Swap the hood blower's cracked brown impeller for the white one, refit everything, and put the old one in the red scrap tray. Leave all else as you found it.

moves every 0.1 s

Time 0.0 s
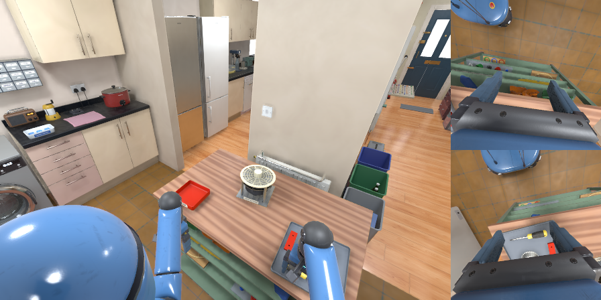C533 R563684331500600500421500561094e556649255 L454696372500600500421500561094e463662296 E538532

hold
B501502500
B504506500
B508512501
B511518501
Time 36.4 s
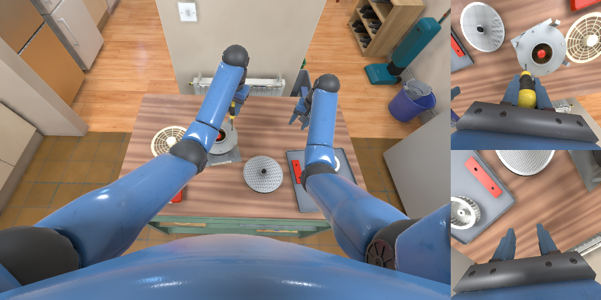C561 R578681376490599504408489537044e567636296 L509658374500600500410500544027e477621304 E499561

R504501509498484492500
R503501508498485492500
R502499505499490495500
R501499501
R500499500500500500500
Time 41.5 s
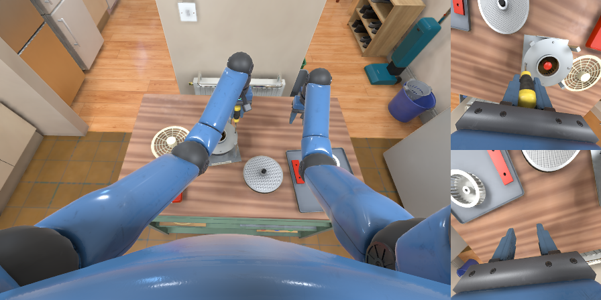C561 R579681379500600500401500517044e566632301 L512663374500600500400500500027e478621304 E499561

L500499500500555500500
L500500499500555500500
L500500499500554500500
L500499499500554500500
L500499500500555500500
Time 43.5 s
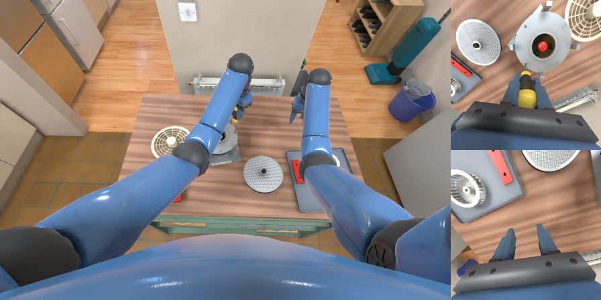C561 R579681380500600500401500517044e566632301 L512664374500600501423499564027e478621304 E499561

L500502499499444499500
L500502499499444500500
L500502499499444500500
L500502499500444500500
L500501499500445499500
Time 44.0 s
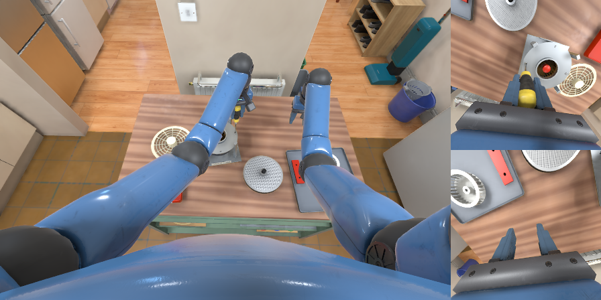C561 R579681380500600500401500517044e566632301 L512664374499600500403499475027e478621304 E499561

L500501499500445499500
L500501500500444499500
L501501500500444500500
L501501500500444500500
L500501500500444500500
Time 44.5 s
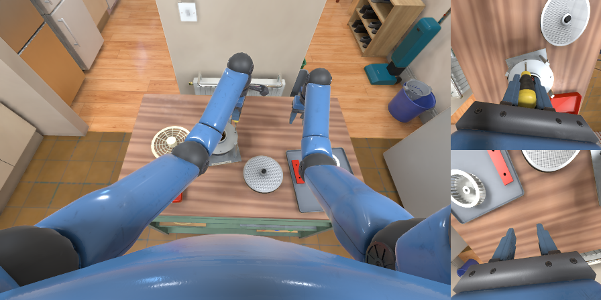C561 R579681380500600500401500517044e566632301 L512664374499600500473500404027e479621304 E499561

L500501500500444499500
L500501500500445499500
L500501500500449500500
L500501500500467500500
hold
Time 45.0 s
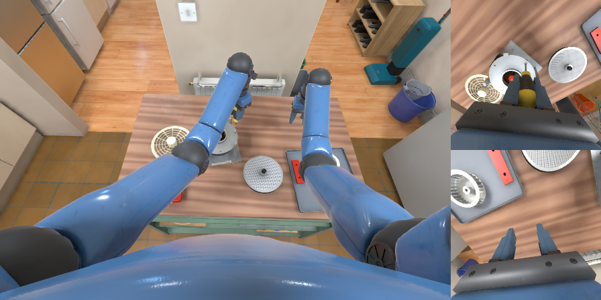C561 R579681380500600500401500517044e566632301 L512664374500600500566500425027e478621304 E499561

hold
hold
L500499500500502500500
L500497500500508500500
L500497500500527500500
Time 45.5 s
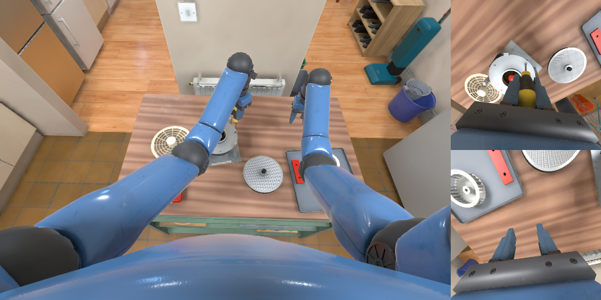C561 R579681379500600500401500517044e566632301 L512663374500600500563500423027e478621304 E499561

L500498499500545500500
L500499499500553500500
L500499499500555500500
L500499500500555500500
L500500500500554500500
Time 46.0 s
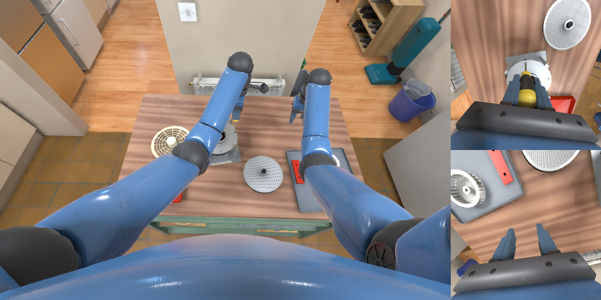C561 R579681380500600500401500517044e566632301 L512663374500600500482500402027e478621304 E499561

L500500500500554500500
L500500500500555500500
L500499499500555500500
L499499499500554500500
L500500499499555500500
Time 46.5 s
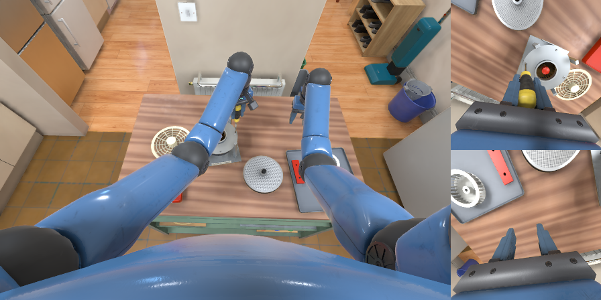C561 R579681379500600500401500517044e566632301 L512663374500600500406500466027e478621303 E499561

L500500500499555500500
L500499500500554500500
L500499500500554500500
L500500499500555500500
L500500499500555500500
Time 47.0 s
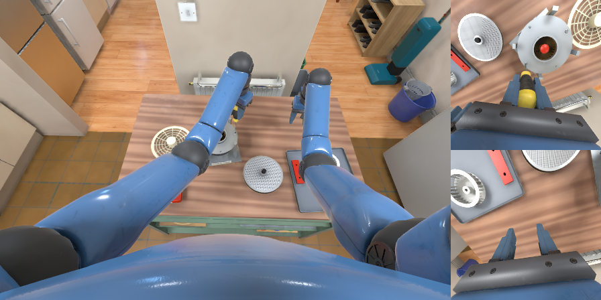C561 R579681379500600500401500517044e566632301 L512663374500600500430500572027e478621304 E499561

L500499500500555500500
L500499500500554500500
L500500500500555500500
L499500499500555500500
L500499499500555500500
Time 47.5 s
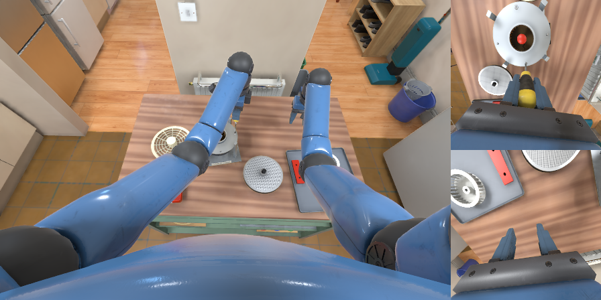C561 R579681379500600500401500517044e566632301 L512663374500600500527500596027e478621303 E499561

L500500500500552500500
L500502500500538500500
L500504500500518500500
L500503499500487500500
L499502499500459500500
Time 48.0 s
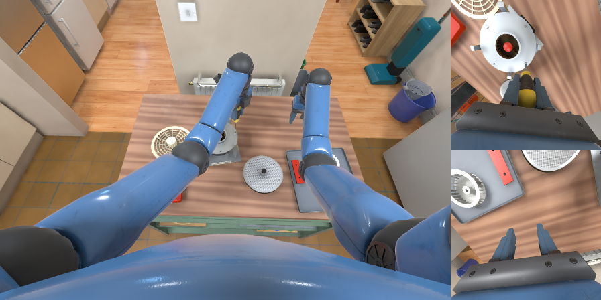C561 R579681380500600500401500517044e566632301 L512664374500600501567500574027e478621304 E499561

L499502499500447500500
L499502499499444500500
L500502499499444500500
L500502499499444500500
L500502499499444500500
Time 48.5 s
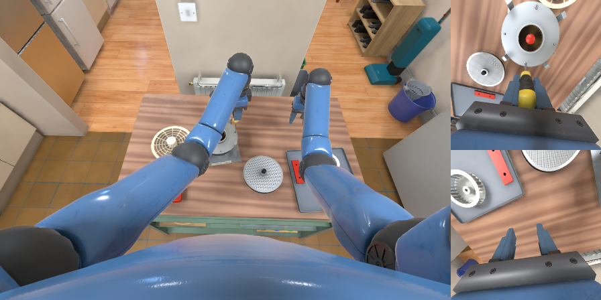C561 R579681380500600500401500517044e566632301 L512664374500600501482499598027e478621303 E499561

L500502499499444500500
L500502499499444500500
L500502499500444500500
L500502499500444499500
L500502499500444499500
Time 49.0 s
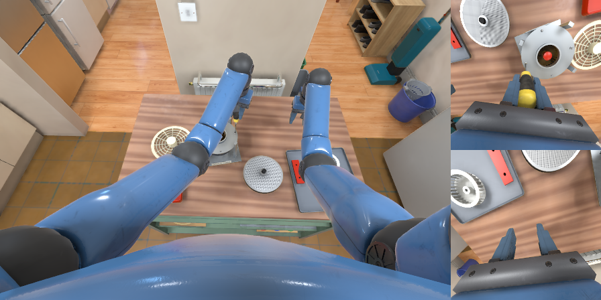C561 R579681380500600500401500517044e566632301 L512664374499600501403499523027e478621303 E499561

L500501499499444499500
L500501500499444500500
L501501500499444500500
L501501499500445500500
L500501499500445500500
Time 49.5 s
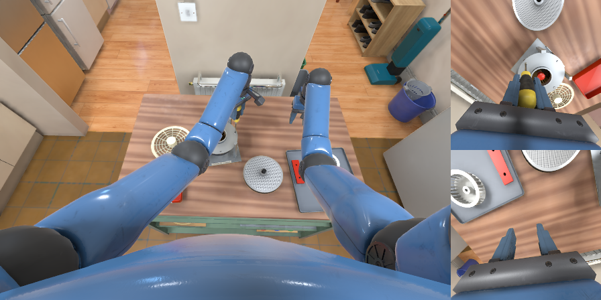C561 R579681380500600500401500517044e566632301 L512664374499600500431499427027e479621304 E499561

L500501499500444499500
L500501499500444499500
L500501500500445500500
L500501500500445500500
L500501500500449500500
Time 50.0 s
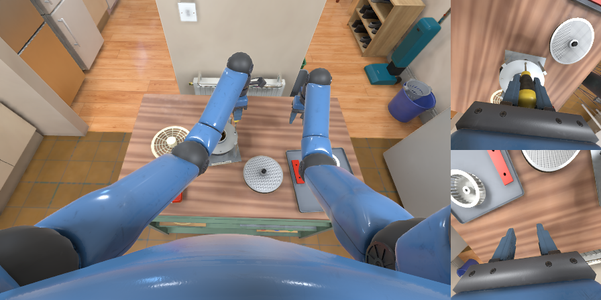C561 R579681380500600500401500517044e566632301 L512664374500600500529500404027e478621304 E499561

L500501500500468500500
L500501500500488500500
hold
hold
L500499500500503500500
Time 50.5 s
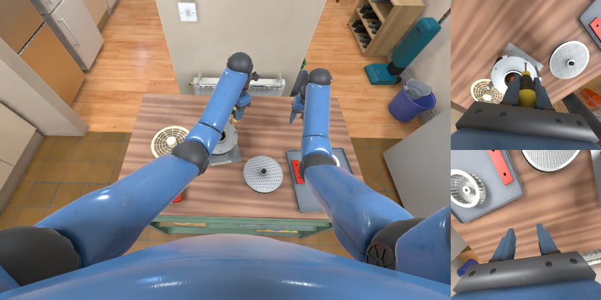C561 R579681380500600500401500517044e566632301 L512664374500600500555500417027e478621304 E499561

L500497500500509500500
L500497500500527500500
L500498499500545500500
L500499499500553500500
L500499499500555500500
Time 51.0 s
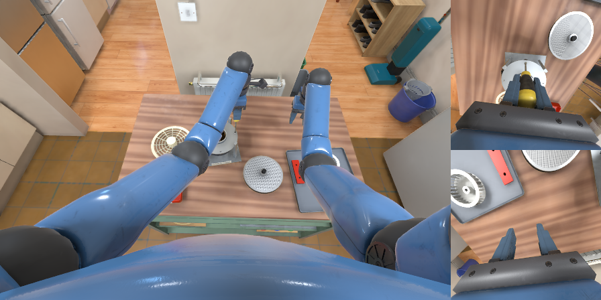C561 R579681379500600500401500517044e566632301 L512663374500600500498500400027e478621304 E499561

L500499500500555500500
L500500500500554500500
L500500500500555500500
L500500500500555500500
L500499499500554500500
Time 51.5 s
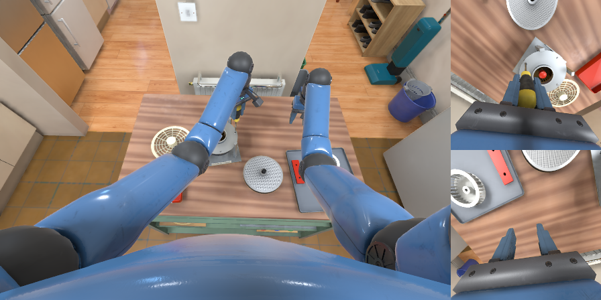C561 R579681379500600500401500517044e566632301 L512663374500600500412500452027e478621304 E499561

L500499499500554500500
L500499499500555500500
L500500500500555500500
L500500500500555500500
L500499500500555500500
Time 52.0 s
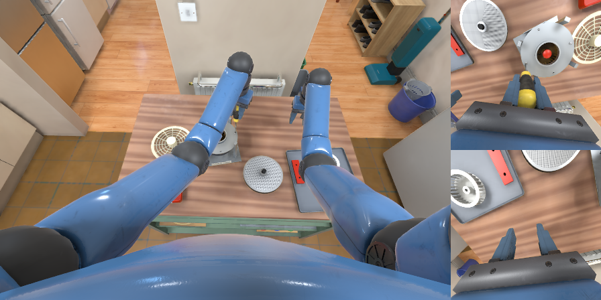C561 R579681379500600500401500517044e566632301 L512663374500600500415500552027e478621304 E499561

L500499500500554500500
L500500500500554500500
L499500499500555500500
L499499499500555500500
L500499500500555500500
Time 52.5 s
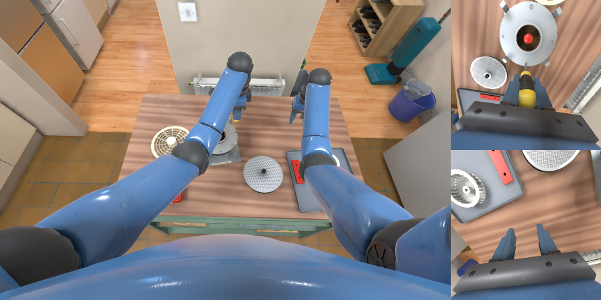C561 R579681379500600500401500517044e566632301 L512663374500600500502500600027e478621303 E499561

L500500500500555500500
L500500500500554500500
L500500499500552500500
L500502499500538500500
L500504499500518500500
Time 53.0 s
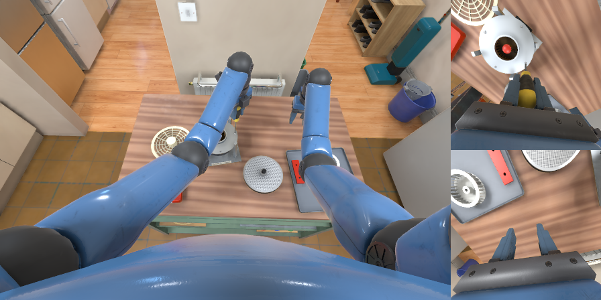C561 R579681379500600500401500517044e566632301 L512663374500600500582500557027e478621303 E499561

L500503499500487500500
L500502499500459500500
L500502499499447500500
L500502500499444500500
L500502499499444500500
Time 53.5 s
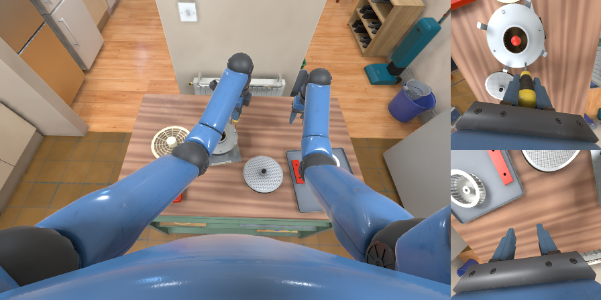C561 R579681380500600500401500517044e566632301 L512664374500600501539499592027e478621304 E499561

L500502499499444500500
L500502499499444500500
L500502499499444500500
L500502499500444499500
L500502499500444499500
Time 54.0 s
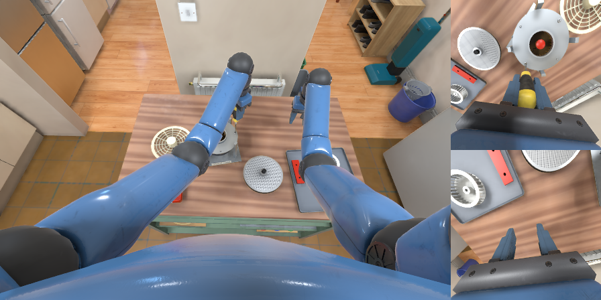C561 R579681380500600500401500517044e566632301 L512664374499600501432499573027e479621303 E499561

L500502499499444499500
L500502499499444499500
L500502499499444500500
L501501499499444500500
L500501499500444500500
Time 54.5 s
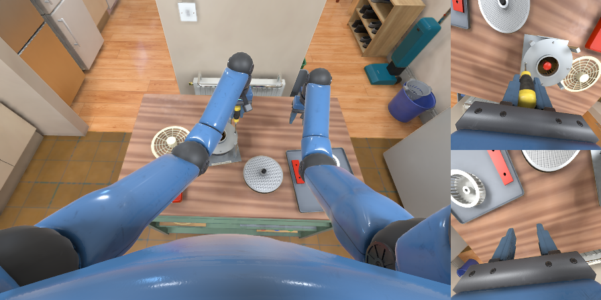C561 R579681380500600500401500517044e566632301 L512664374499600500403499477027e479621304 E499561

L500501499500444499500
L500501500500444499500
L500501500500445499500
L500501500500444499500
L501501500500444500500
